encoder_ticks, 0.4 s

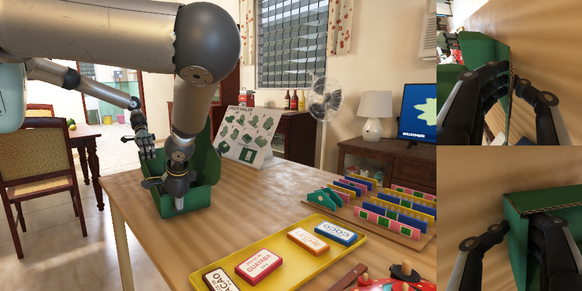R joints 81 44 -116 113 -36 -10 68, 438 -87 42, 7 43 -90, 13 89 43, 4, tips 0 -7 144, 23 15 145, 0 14 145, -23 14 145. L joints 73 59 -101 77 -54 49 12, 496 278 99, -13 -78 -61, 11 60 -79, 0, tips 0 8 145, 23 -8 146, 0 -7 146, -23 -7 147. Torso joints 775. Base. Camera 151 -751 411, 55 80 -25, 82 -58 -4
2973,2549,723,3331,1634,1937,2818,4,0,-7,144,23,15,145,0,14,145,-23,14,145,2882,2720,902,2920,1436,2602,2181,0,0,8,145,23,-8,146,0,-7,146,-23,-7,147,775,0,0,2048

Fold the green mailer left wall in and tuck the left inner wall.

2969,2548,721,3327,1636,1938,2815,0,0,9,136,23,4,141,0,3,141,-23,4,141,2922,2732,922,3075,1405,2351,2296,0,0,-15,131,23,3,142,0,4,142,-23,7,141,775,0,0,2048
